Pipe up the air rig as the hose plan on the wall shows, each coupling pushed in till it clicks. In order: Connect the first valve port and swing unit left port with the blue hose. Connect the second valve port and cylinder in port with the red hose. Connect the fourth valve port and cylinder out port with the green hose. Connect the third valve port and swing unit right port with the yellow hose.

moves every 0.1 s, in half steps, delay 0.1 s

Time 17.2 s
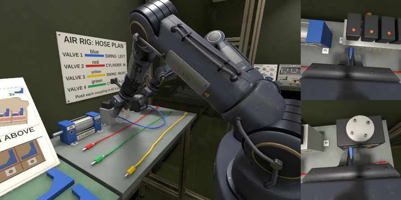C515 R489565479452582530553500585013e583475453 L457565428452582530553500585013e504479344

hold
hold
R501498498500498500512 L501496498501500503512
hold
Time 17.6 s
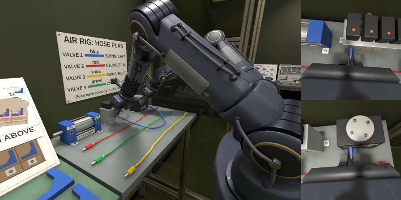C515 R489565479451582530553500585013e583475452 L457565428451582530553500585013e504479344

hold
hold
R502498497 L502500497500500500500
hold
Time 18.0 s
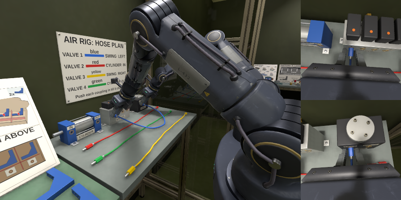C515 R489565479451582530552500585025e584475453 L457565428451582530553501585025e504478344

R508488495502502501500 L508488495500498500500
R517470491502506501500 L517466487500492500500
R522460490500514500500 L519456476500484500500
R524466495500522500500 L510464467500474500500
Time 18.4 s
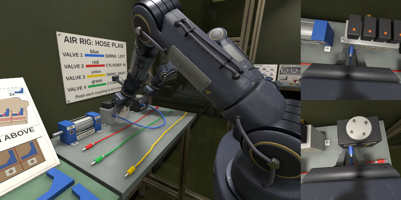C515 R491561478452582532555500584025e585473451 L459561426450582528549501587025e506476343

R521478501500528500500 L498480464500466500500
R518486506500530500500 L489490463500464500500
R516492507502532501500 L486494464500464500500
R517494510503534499500 L485496463499464502500
